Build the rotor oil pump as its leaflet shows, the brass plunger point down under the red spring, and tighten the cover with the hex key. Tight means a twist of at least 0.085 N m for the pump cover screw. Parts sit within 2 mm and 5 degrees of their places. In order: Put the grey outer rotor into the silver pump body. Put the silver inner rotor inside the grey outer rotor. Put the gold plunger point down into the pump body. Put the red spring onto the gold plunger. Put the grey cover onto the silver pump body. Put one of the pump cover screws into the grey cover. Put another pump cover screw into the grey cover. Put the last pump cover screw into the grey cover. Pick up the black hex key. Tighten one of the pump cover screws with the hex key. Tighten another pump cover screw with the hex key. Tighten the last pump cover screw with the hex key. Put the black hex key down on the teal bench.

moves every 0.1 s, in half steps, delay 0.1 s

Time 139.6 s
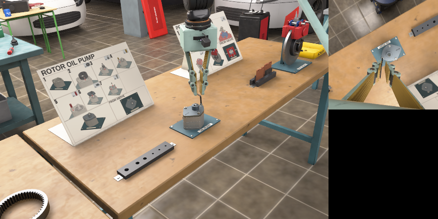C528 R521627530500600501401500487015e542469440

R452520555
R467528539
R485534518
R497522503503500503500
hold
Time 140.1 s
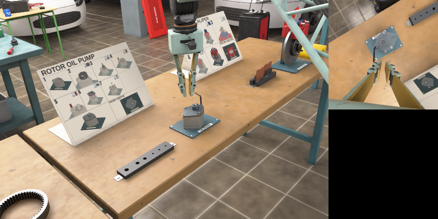C528 R514634538500600500401500487007e537480446

hold
hold
hold
hold
R529500515500498500500
R564500523
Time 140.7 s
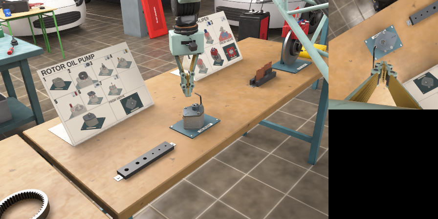C528 R514633538500600500401500486000e539480446

R604502508500496500500
R625500478500496500500
R614498429500496500500
R579498390500496500500
R519496366501496498500
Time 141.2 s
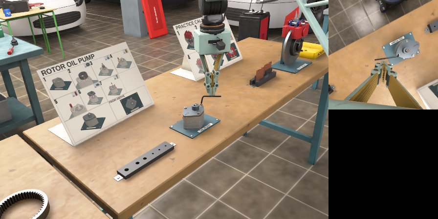C528 R542634531499600500402499483000e556468442

R468496367499494497500
R412500393495494496500
R377500435493496495500
R361502496492496497500
R369502548494494500500
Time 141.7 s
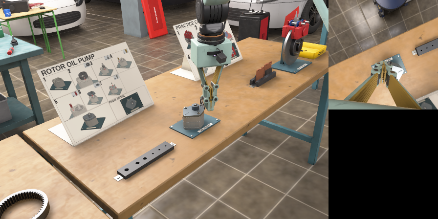C528 R521633506500600502402501478000e540459431

R408504600496494500500
R450502629497494501500
R512502635500494504500
R565504620
R612502578505496504500
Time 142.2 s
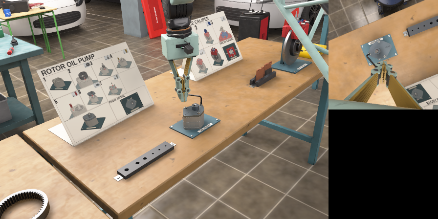C528 R515633537501600498404501474000e538480446

R632502529505494504500
R629498469506494502500
R607498418
R558498378504496500500
R506496362501494498500
